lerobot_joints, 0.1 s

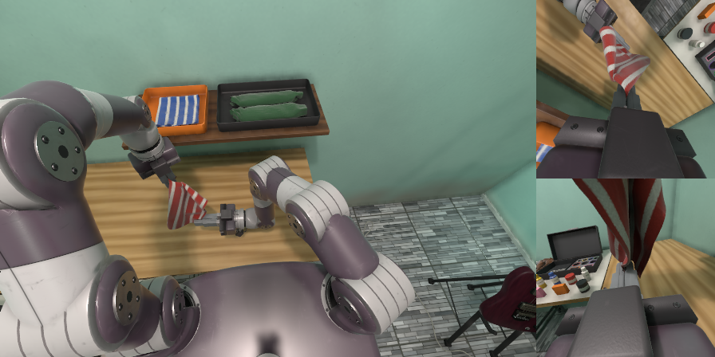R joints -29 73 30 79 -60 -94 -3, 352 192 925, 2 100 5, 100 -2 2, 5. L joints 6 -1 26 105 0 50 -155, 383 222 1126, -1 0 -100, -51 86 0, 6. Torso joints 786. Base. Head -6 56. Camera 13 -6 1649, 55 -6 -83, -10 -99 0
{"right_j1.pos": -28.9, "right_j2.pos": 73.2, "right_j3.pos": 29.9, "right_j4.pos": 78.5, "right_j5.pos": -59.8, "right_j6.pos": -93.9, "right_j7.pos": -2.6, "right_grip.pos": 5, "left_j1.pos": 5.6, "left_j2.pos": -1.4, "left_j3.pos": 26.1, "left_j4.pos": 105.2, "left_j5.pos": -0.1, "left_j6.pos": 50.4, "left_j7.pos": -155.2, "left_grip.pos": 6, "t1.pos": 785.6, "forward.pos": 0.0, "left.pos": 0.0, "turn_left.pos": 0.0, "pan.pos": -5.8, "tilt.pos": 56.0}

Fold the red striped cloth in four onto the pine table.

{"right_j1.pos": -28.0, "right_j2.pos": 64.1, "right_j3.pos": 32.8, "right_j4.pos": 87.5, "right_j5.pos": -57.4, "right_j6.pos": -88.3, "right_j7.pos": -8.1, "right_grip.pos": 3, "left_j1.pos": 5.7, "left_j2.pos": -1.4, "left_j3.pos": 26.2, "left_j4.pos": 105.4, "left_j5.pos": 0.0, "left_j6.pos": 50.3, "left_j7.pos": -153.3, "left_grip.pos": 2, "t1.pos": 785.6, "forward.pos": -0.2, "left.pos": 0.0, "turn_left.pos": 0.0, "pan.pos": -5.7, "tilt.pos": 56.0}
